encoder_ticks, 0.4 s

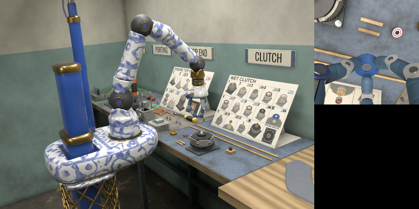R joints 36 15 24 119 -9 47 -82, 424 -98 123, 0 0 -100, 25 97 0, 25, tips 0 -19 146, 19 10 147, -18 11 147. Torso joints 514. Base. Camera -453 -1221 580, 48 84 -27, 86 -51 -8
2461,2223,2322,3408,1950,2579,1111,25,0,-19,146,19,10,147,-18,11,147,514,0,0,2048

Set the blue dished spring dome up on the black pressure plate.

2576,2181,2282,3452,1978,2571,942,11,0,-9,142,5,3,140,-5,3,140,514,0,0,2048
